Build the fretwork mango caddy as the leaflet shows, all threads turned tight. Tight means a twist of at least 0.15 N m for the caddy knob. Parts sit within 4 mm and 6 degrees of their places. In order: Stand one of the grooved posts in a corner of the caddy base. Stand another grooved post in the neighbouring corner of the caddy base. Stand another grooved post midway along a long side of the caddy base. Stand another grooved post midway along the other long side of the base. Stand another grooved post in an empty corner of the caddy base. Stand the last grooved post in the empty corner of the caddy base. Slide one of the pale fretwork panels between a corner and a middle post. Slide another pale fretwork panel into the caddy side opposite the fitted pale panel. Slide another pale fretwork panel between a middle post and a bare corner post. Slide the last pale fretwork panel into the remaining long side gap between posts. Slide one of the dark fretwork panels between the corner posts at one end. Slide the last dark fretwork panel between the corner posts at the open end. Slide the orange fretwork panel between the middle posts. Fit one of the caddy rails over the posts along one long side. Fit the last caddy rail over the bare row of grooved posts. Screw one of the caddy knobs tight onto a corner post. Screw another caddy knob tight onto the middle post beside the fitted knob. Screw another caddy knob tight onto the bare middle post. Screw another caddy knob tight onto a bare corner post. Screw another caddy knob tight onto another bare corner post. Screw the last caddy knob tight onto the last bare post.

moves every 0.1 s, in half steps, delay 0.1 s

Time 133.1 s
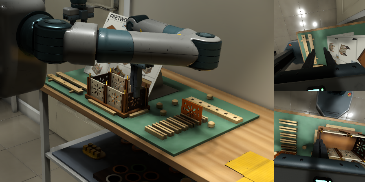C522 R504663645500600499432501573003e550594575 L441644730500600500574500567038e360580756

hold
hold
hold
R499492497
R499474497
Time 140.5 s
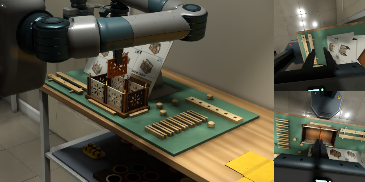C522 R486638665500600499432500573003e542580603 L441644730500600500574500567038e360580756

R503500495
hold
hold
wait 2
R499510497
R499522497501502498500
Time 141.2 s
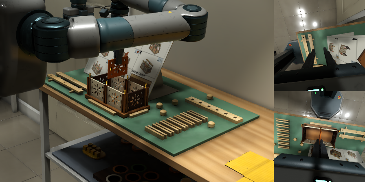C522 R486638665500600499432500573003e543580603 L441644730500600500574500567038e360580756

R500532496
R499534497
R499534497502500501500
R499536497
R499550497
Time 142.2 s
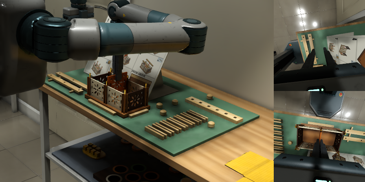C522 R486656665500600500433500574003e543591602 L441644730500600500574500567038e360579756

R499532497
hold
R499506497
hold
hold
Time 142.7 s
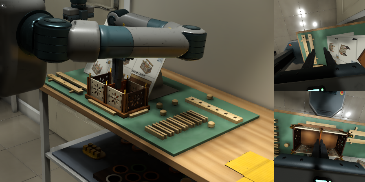C522 R486663665500600500433500574003e543596602 L441644730500600500574500567038e360580756

R501500498500500500517
hold
hold
R499498497
R497494496 L498500495
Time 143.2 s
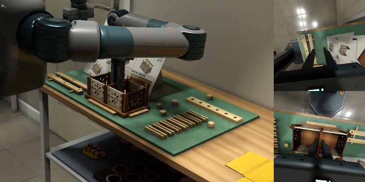C522 R486663665500600500433500574020e543596602 L441644730500600500574500567038e360580756

R499474497 L494516486
R499446497500504500503 L488538476501502498500
R505416496500522500500 L479568462
R512398486500546500505 L473588452500504500500
R536398467500578500500 L472602447
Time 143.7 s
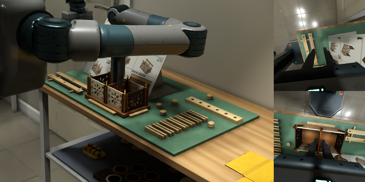C522 R486657665500600500435500576023e543592602 L439649727500600500574500567038e359582757

R561410444500606500505 L473604448500504500500
R585430425500624500500e533450391 L479592458
R601450411500632500505 L485572467
R608466406500634500500 L492546480
R610478402500636500500 L495524488500502500500
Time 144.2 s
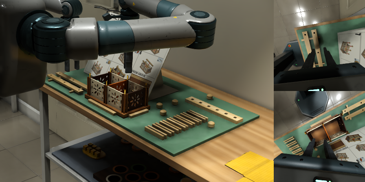C522 R498641655501600500496500600038e548581587 L435668719500600500576500565038e359593757

R613486401500636500500
R613494401500636500500e507498354
R614500399500636500500e498502357
R613504401500636500500e492504360 L500498500
R613508401500636500500e486510368
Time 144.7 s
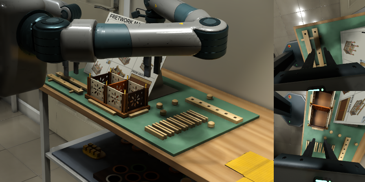C522 R520638636500600500577500564038e551580557 L434671717500600500576500565038e359594756

R610512402500634500500e480508379
R608518403500634500500
R602520409498634499500
R585524425498636499500
R565524441498630499500
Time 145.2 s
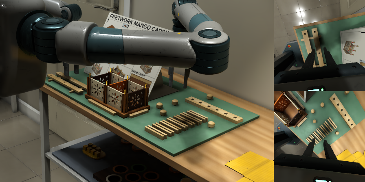C522 R542641617499600501597501477038e547582532 L434671718500600500576500565038e359594756

R539518464499596497500
hold
hold
hold
R498498499500502500500
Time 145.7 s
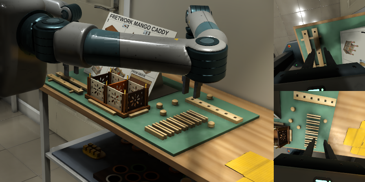C522 R550644610500600500568500426038e545584525 L434671718500600500576500565038e359594756

hold
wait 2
R497498501
R495498502 L496500500
hold
hold
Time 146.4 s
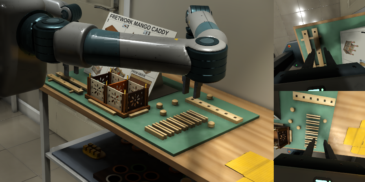C522 R550644610500600500567500426038e545584525 L434671718500600500576500565038e359595756

hold
hold
L495514497500496500500
L493530496500492500500e500510500
L491540495500492500500
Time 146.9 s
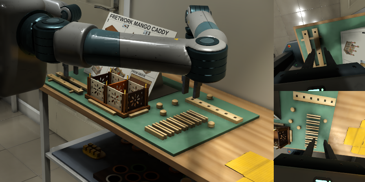C522 R550644610500600500567500426038e545584525 L434672717500600500576500565038e359595756

L495536497
L496524498
hold
hold
L498502499500500500462
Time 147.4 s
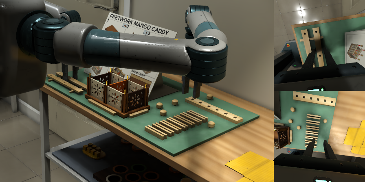C522 R550644610500600500567500426038e545584525 L433678717500600500574500567038e359597756

L498500499
hold
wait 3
L498474499
L499446497
L508408493
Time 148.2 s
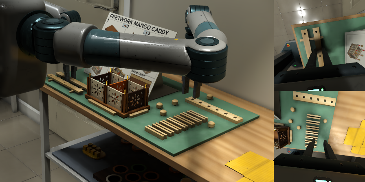C522 R550644610500600500567500426038e545584525 L433678717500600500574500567023e359597756

L519384485
L543376470
L562382456
L585398441e619438493
L600416430
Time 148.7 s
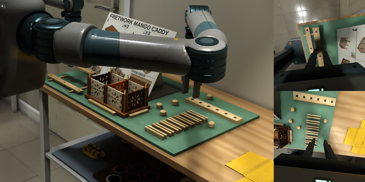C522 R550644610500600500567500426038e545584525 L438658714500600500574500567023e365587757

L610434424
R498498499 L615450418
L618464417
L622476418
L623488416
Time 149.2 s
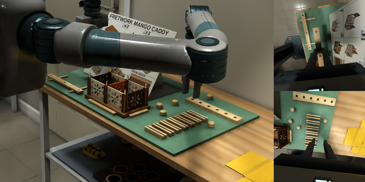C522 R550644610500600500567500426038e545584525 L460645699499600500574500567023e394579752

L623500416e638494435
L618514417
L610528424
L586538439
L560544459
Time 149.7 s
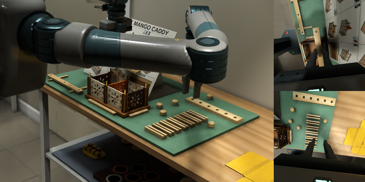C522 R550644610500600500567500426038e545584525 L484645683499600500574501567023e421578739

L532534478
L514520491
hold
hold
hold
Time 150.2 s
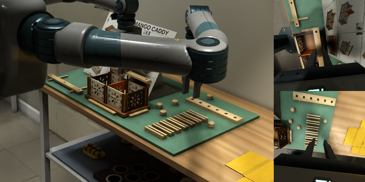C522 R550644610500600500567500426038e545584525 L492651678500600500574500567023e428582734

L498504499
L498510499499498497500
L498516499
L496520500
L496526500
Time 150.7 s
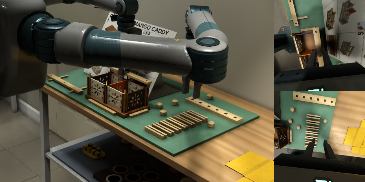C522 R550644610500600500567500426038e545584525 L492654678500600500573500568023e428583734

L496530500500500500500
L498524499
hold
hold
hold
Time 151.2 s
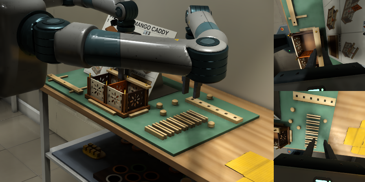C522 R550644610500600500567500426038e545584525 L492657678500600500573500568023e428586734

L497502501500500500513
hold
hold
hold
L496494500
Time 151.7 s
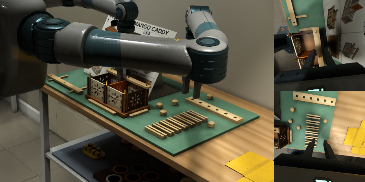C522 R550645610500600500567500426038e545584525 L492658678500600500573500568036e428586734

L496474500
L489452503
L471438512
L447436524
L415456537e427472548
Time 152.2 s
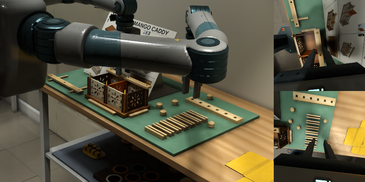C522 R550644610500600500567500426038e545584525 L490651679500600500573500568036e427583735

L391480549500500500503e407484557
Re501494503 L376506555
L373526557
L373538557
L373546557
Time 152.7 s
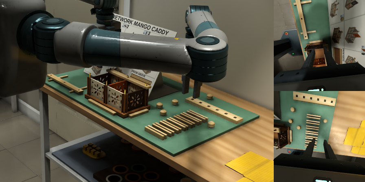C522 R550644610500600500567500426038e545583525 L467651690501600500573499568039e405581748

L374550556
L375554554
L375558554
L379560554
L382560553
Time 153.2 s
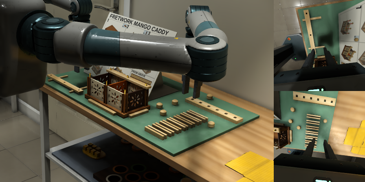C522 R550644610500600500567500426038e545583525 L443662701501600500573499568039e378589756

L389558548
L406548541e384520502
L425538531
L453524521
hold
